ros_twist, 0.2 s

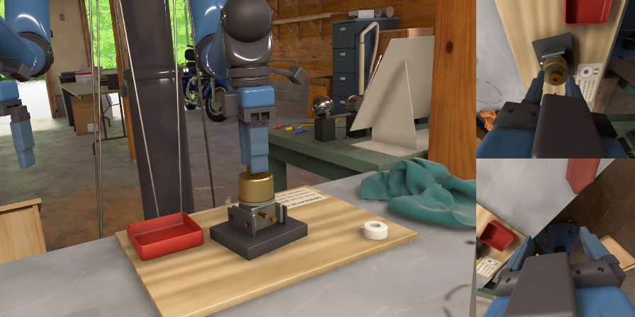R 545 -59 181, 0 0 -100, 0 -100 0, 94. L 482 349 150, 0 0 -100, -94 -35 0, 44. Base. Camera 1142 410 334, -96 -13 -26, -11 99 -6

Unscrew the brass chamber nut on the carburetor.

right_twist: {linear: {x: 0.000, y: 0.000, z: 0.000}, angular: {x: 0.00, y: 0.00, z: 0.00}}
right_gripper: {position: 0.094}
left_twist: {linear: {x: -0.001, y: 0.002, z: -0.037}, angular: {x: 0.00, y: 0.00, z: 0.00}}
left_gripper: {position: 0.044}
cmd_vel: {linear: {x: 0.000, y: 0.000}, angular: {z: 0.00}}
